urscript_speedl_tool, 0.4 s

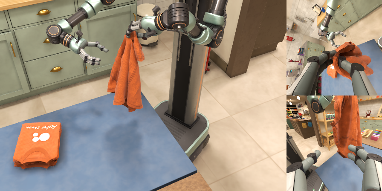R -186 882 1206, 91 26 -32, -33 0 -94, 70, tips 0 -44 146, 12 43 147, -12 43 146. L -40 691 1087, -70 58 42, 68 71 17, 0, tips 0 6 146, 12 -2 146, -12 -6 147. Base. Camera 1162, 0 68 73, 100 -1 0

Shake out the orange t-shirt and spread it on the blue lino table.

speedl(in_tool([-0.002, 0.001, 0.014, -0.02, 0.03, 0.00]), a=5) # right
rq_move(114) # right
set_thumb([0.000, 0.000, 0.000]) # right
set_index([0.000, 0.000, 0.000]) # right
set_middle([0.000, 0.000, 0.000]) # right
speedl(in_tool([0.000, 0.000, 0.000, 0.00, 0.00, 0.00]), a=5) # left
rq_move(255) # left
set_thumb([0.000, 0.000, 0.000]) # left
set_index([0.000, 0.000, 0.000]) # left
set_middle([0.000, 0.000, 0.000]) # left
set_base([0.000, 0.000, 0.000])
